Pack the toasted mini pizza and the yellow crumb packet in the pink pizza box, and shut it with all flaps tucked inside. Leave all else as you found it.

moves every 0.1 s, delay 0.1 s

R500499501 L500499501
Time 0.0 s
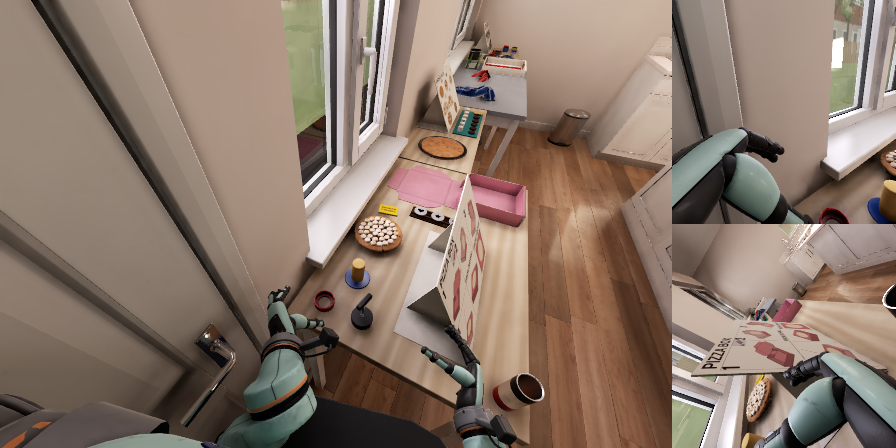C545 R548630294445493583576536553080t513490603i518589604m503590605e582615179 L480622307538571559575514435080t513510603i518411604m503411605e434626218 E512545

E493501
E474504
E446508
E415512
E387516
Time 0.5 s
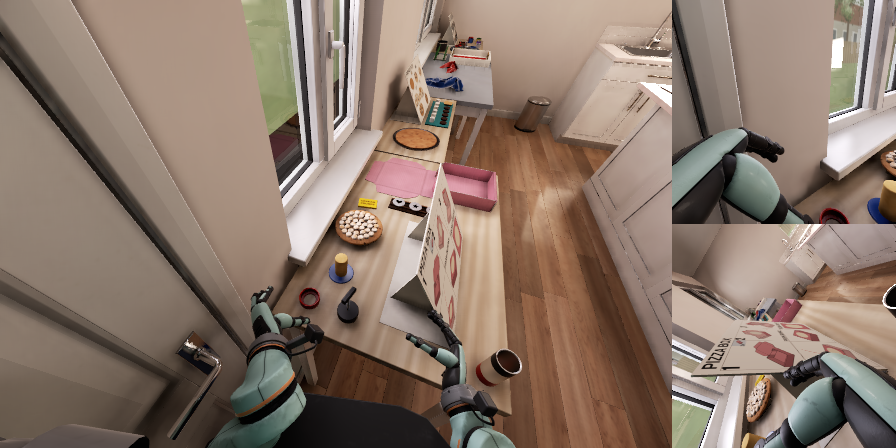C546 R538630300434493575568536564080t513490603i518589604m503590605e588615192 L469622304529571564583514447080t513510603i518411604m503411605e436626209 E504546

E365519
E349521
E341522
R499499500 E341522
E351521
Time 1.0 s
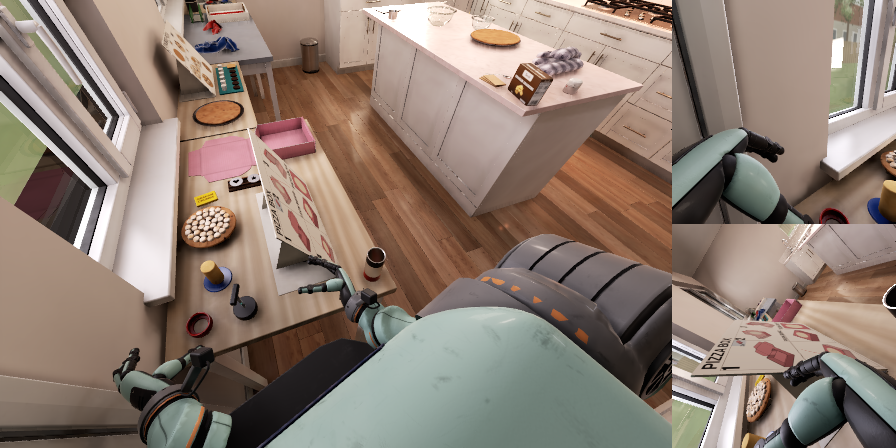C552 R475627309400493507504536593080t513490603i518589604m503590605e586612267 L423620264476571566597514520080t513510603i518411604m503411605e466623173 E460552

E367519
E390516
E419511
E452507
hold
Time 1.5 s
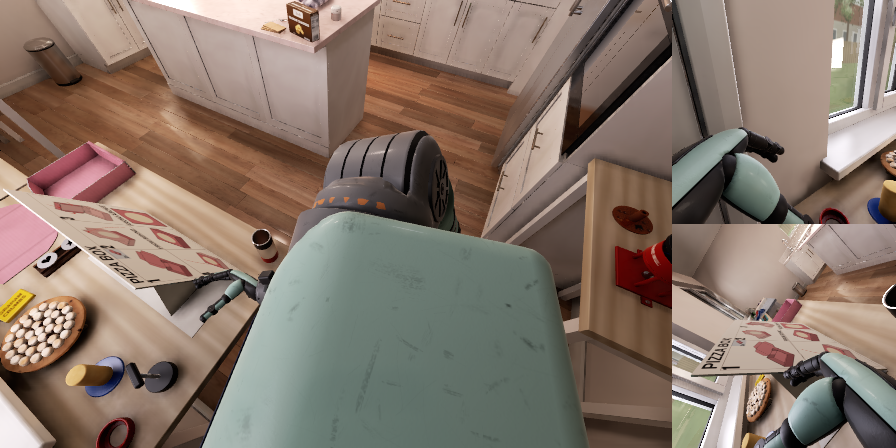C557 R431626281416493446447536577080t513490603i518589604m503590605e545611314 L416618213441571539565514574080t513510603i518411604m503411605e505621166 E423558

hold
hold
hold
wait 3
Le486504488
Le470507476
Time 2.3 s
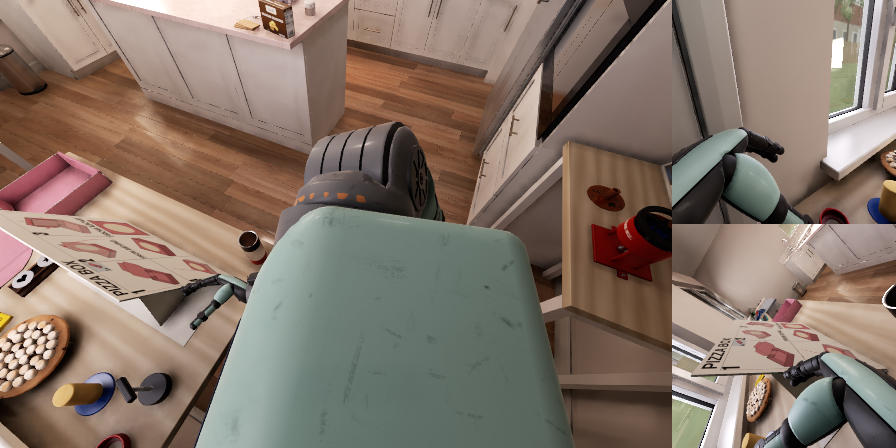C558 R428625278419493442444536574080t513490603i518589604m503590605e541610316 L417618210439571536562514577080t513510603i518411604m503411605e508621167 E420558

Le464506473
Le463503475
Le465501480
hold
L499500499500500500500
